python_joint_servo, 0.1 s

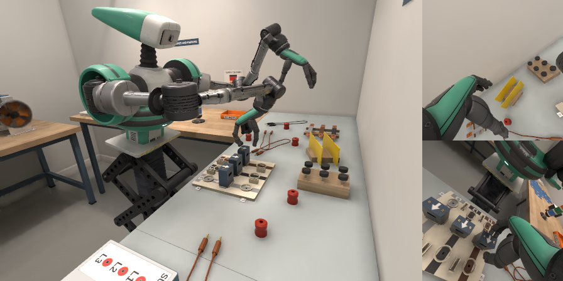R joints 99 2 -90 66 118 -103 -112, 438 65 899, 9 -1 -100, -100 2 -9, 40, tips 15 19 125, 24 75 126, 6 75 125, -10 40 65, -21 39 59. L joints 76 42 -28 102 51 -107 30, 565 249 1087, 0 0 -100, -100 0 0, 96, tips 15 12 123, 21 -106 124, 4 -106 125, -13 -107 122, -28 -104 102. Torso joints 200. Base. Camera 718 -676 1216, -47 81 -36, 87 49 -6
right.servo_j([1.728, 0.032, -1.576, 1.145, 2.063, -1.793, -1.953])
right.gripper.move(0.040)
right.move_thumb(0.015, 0.019, 0.125)
right.move_index(0.024, 0.075, 0.126)
right.move_middle(0.006, 0.075, 0.125)
right.move_ring(-0.010, 0.040, 0.065)
right.move_little(-0.021, 0.039, 0.059)
left.servo_j([1.330, 0.726, -0.481, 1.789, 0.886, -1.873, 0.529])
left.gripper.move(0.096)
left.move_thumb(0.015, 0.012, 0.123)
left.move_index(0.021, -0.106, 0.124)
left.move_middle(0.004, -0.106, 0.125)
left.move_ring(-0.013, -0.107, 0.122)
left.move_little(-0.028, -0.104, 0.102)
torso.move(0.200)
base.move(0.000, 0.000, 0.000)

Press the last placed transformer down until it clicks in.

right.servo_j([1.751, 0.029, -1.611, 1.143, 2.045, -1.758, -1.969])
right.move_index(0.023, 0.075, 0.126)
right.move_ring(-0.010, 0.040, 0.066)
right.move_little(-0.022, 0.039, 0.059)
left.servo_j([1.331, 0.725, -0.481, 1.788, 0.886, -1.874, 0.528])
